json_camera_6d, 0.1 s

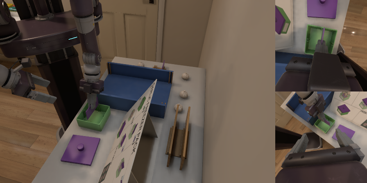R -342 -1 771, 59 29 76, 51 60 -62, 94. L -209 65 916, -8 93 35, -96 -17 24, 2. Base. Camera 751, -2 -74 -67
{"right": {"position": [-0.342, -0.001, 0.771], "rotation": [0.633, -0.746, -0.204, 0.506, 0.599, -0.620], "gripper": 0.094}, "left": {"position": [-0.209, 0.065, 0.916], "rotation": [-0.280, 0.314, -0.907, -0.957, -0.172, 0.235], "gripper": 0.002}, "base": [0.000, 0.000, 0.000]}

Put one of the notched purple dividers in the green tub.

{"right": {"position": [-0.342, -0.001, 0.771], "rotation": [0.633, -0.747, -0.203, 0.506, 0.598, -0.621], "gripper": 0.094}, "left": {"position": [-0.209, 0.069, 0.919], "rotation": [-0.283, 0.349, -0.893, -0.956, -0.172, 0.236], "gripper": 0.000}, "base": [0.000, 0.000, 0.000]}
